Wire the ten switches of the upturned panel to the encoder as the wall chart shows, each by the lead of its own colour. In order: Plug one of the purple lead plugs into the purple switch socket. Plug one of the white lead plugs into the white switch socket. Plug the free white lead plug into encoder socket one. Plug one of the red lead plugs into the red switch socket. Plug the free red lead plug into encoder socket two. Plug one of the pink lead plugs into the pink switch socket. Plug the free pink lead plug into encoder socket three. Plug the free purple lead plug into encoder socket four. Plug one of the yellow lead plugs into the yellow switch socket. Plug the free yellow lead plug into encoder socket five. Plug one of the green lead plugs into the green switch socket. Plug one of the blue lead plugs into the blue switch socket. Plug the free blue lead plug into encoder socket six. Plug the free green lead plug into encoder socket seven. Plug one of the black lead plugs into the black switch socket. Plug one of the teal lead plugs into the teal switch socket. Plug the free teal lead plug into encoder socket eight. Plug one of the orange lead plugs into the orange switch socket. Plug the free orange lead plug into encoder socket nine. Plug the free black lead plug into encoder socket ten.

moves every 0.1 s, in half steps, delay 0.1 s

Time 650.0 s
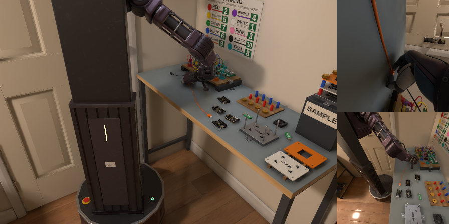C532 R531661588506564577400500507006t514525591i515550592m506537562r491534555l482533549e534584512

Rt502514493i503488492m500500497r500500498l501500498
Rt503520490i504484489
Rt502517492r500500498
Rm500500497r500500498l501500498
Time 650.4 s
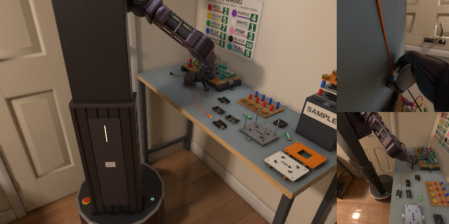C532 R531661588506564577400500507003t515527590i515549591m506537559r492534553l482533548e534584512

Rt502517491r500500498
Rm500500497r500500498l500500498
hold
R496500502i504483489m500500498r500500498l500500498
R485492507
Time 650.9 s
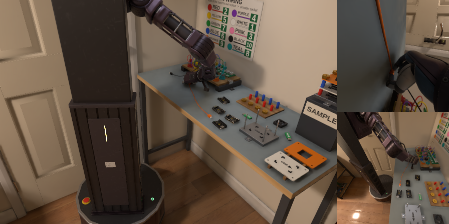C532 R531661588506564577400500507003t515527590i515549592m506537556r492534551l482533546e534584512

R472484512m500500498r500500498l500501498
R456476518t502515492i504485489m500500498r500501498
R442476523t501510495i503489493r500501498
R437480527t501507497i502492495m500501498l500501499
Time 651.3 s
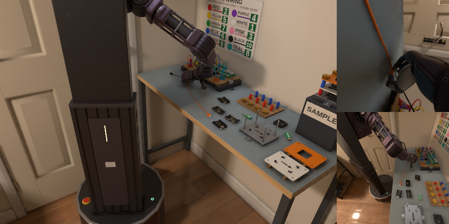C532 R526659590506564576400500507003t515527590i515548592m506537554r492534549l482534544e535582511

R436484531t500507497r500501499
R436486531
R437488534
R439490535
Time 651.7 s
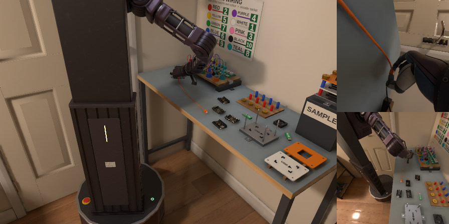C532 R514655595506564576400501507003t514527590i516548592m506538552r492535547l482535543e536581513

R444490534i501491494
R452492530499498502500t501509495i501489493m500500501
R467490523t501508496i501490494
R487478508t501507497i500492495
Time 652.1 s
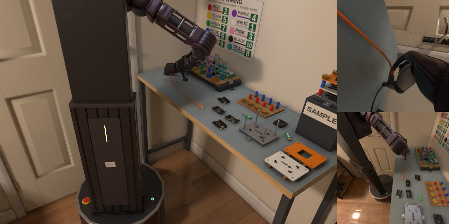C532 R503654602506564576400500507003t514527590i517548592m506538552r492536547l482535543e537582519

R506462495502502501500
R523458482503516502500
R532462476505530506500
R537470472507544507500t501510496i502490494
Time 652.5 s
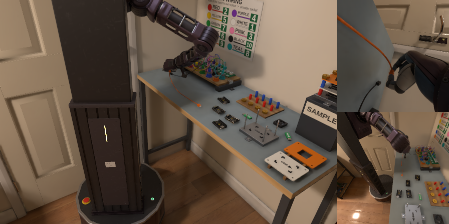C532 R503648602507564577401499511004t514527590i515548592m506538553r492536547l482535543e539577518

R536476474511552508500t502512494i503488492
R536480474513556509500t502514493i503487491
R536484477512556511500t502516492i503485490
R536486477514554512500t502517491i504484489
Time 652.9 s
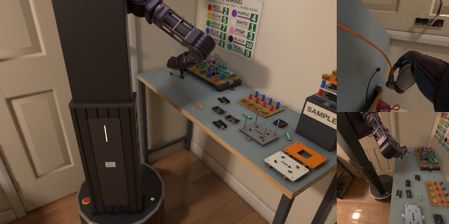C532 R511642596529560574410491542004t515527590i515548592m506538553r492536547l482535543e531581500

R535486478514552512500i504484488
R533486477515554513500t502518490i503482487
R532488479516554516500
R531488480516552516500
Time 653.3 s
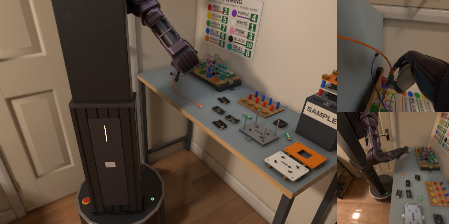C532 R520639591550558565433479571003t515527590i515548592m506538553r492536547l482535543e513590486

R533486481514550518500
R532486483513550519500
R532486483514550522500t502517492i502484489
R532486483513550524500t503518491i503483488
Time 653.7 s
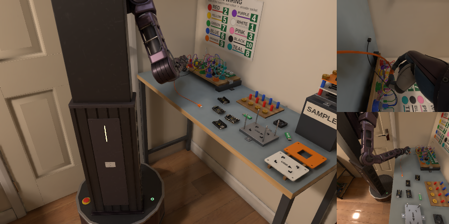C532 R527636586563559550465464586003t514527590i516548592m506538553r492536547l482535543e494598482

R532486483513548526500t503518490i503482487e449526513
R532486486511546530500e470520515
R532484489508546530500
R532484489506544533500t502517491i503484488
